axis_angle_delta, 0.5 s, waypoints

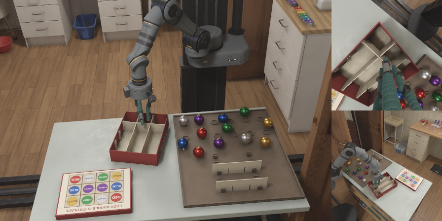R 440 -344 84, 1 0 -100, -97 25 -1, 28. Base. Camera 1797 -290 1164, -79 3 -61, 7 100 -4

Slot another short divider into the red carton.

position: 9.4 11.7 3.3; rotation: 0.02 0.01 1.00 4.5
